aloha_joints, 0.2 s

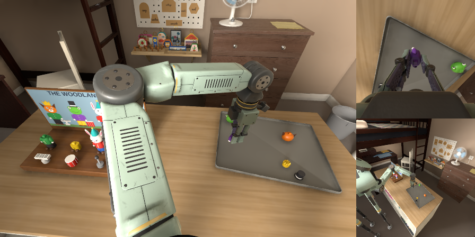R joints -33 109 92 103 72 84 5, 692 -170 873, 1 0 -100, 96 27 1, 24. Torso joints 615. Base. Head 5 42. Camera 240 7 1351, 74 6 -67, 9 -100 0
[-0.569, 1.898, 1.609, 1.803, 1.265, 1.459, 0.083, 0.20, 0.615, 0.000, 0.000, 0.000, 0.086, 0.733]

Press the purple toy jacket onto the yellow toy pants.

[-0.731, 1.911, 1.559, 1.910, 1.242, 1.471, 0.158, 0.12, 0.615, 0.000, 0.000, 0.000, 0.087, 0.733]
